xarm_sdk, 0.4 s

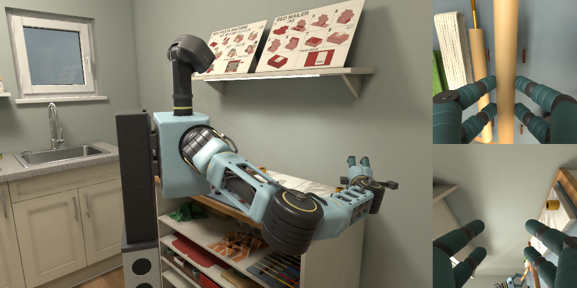R 569 -177 1090, 55 83 0, 0 0 -100, 45, tips 19 -31 131, 19 31 131, -19 31 131, -19 -31 131. L 270 664 950, 31 11 -95, -86 -38 -33, 16, tips 19 17 130, 19 -15 131, -19 -15 131, -19 17 131. Base. Camera -85 -911 1368, 25 95 -20, 96 -26 -2
right.set_servo_cartesian([569.0, -177.1, 1090.0, -90.1, 0.1, -33.7])
right.set_gripper_position(345)
right.move_thumb(18.6, -30.6, 131.3)
right.move_index(18.6, 30.9, 131.2)
right.move_middle(-18.6, 30.9, 131.2)
right.move_ring(-18.6, -30.9, 131.2)
left.set_servo_cartesian([270.3, 663.9, 949.6, -161.0, -1.1, -66.4])
left.set_gripper_position(121)
left.move_thumb(18.6, 16.7, 130.3)
left.move_index(18.6, -15.4, 130.9)
left.move_middle(-18.6, -15.0, 130.8)
left.move_ring(-18.6, 17.2, 130.7)
base.move(0.0, 0.0, 0.0)

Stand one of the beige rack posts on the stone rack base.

right.set_servo_cartesian([569.3, -177.7, 1089.6, -90.1, 0.1, -33.7])
right.set_gripper_position(351)
right.move_thumb(18.6, -30.8, 131.3)
right.move_index(18.6, 31.1, 131.3)
right.move_middle(-18.6, 31.1, 131.3)
right.move_ring(-18.6, -31.1, 131.3)
left.set_servo_cartesian([271.8, 603.4, 997.3, -132.3, -5.5, -73.4])
left.set_gripper_position(7)
left.move_thumb(18.6, 0.8, 124.2)
left.move_index(18.6, 7.9, 119.4)
left.move_middle(-18.6, 8.2, 119.4)
left.move_ring(-18.6, -5.7, 120.3)
base.move(-0.3, 0.1, 0.0)
